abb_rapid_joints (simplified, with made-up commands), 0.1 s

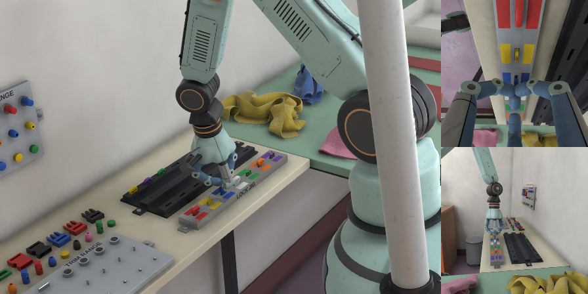R joints 23 34 119 -25 21 47, 352 -214 43, -6 -19 -98, 70 -71 10, 0, tips 0 -7 132, 6 5 132, -7 5 132. Torso joints 277. Base. Camera -175 1067 855, 34 -82 -46, -94 -34 -7
MoveAbsJ [22.7,33.6,119.2,-25.0,20.9,47.1], v10, fine, tool0;
g_MoveTo 0.0;
Set_thumb [0.0,-7.1,131.6];
Set_index [6.5,4.9,132.0];
Set_middle [-7.1,4.6,132.3];
Set_torso [276.7];
Set_base [0.0,0.0,0.0];

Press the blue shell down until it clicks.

MoveAbsJ [18.7,34.6,119.6,-45.2,24.2,70.1], v1000, fine, tool0;
Set_thumb [0.0,-5.9,131.2];
Set_index [4.8,4.3,130.6];
Set_middle [-4.1,3.6,130.3];
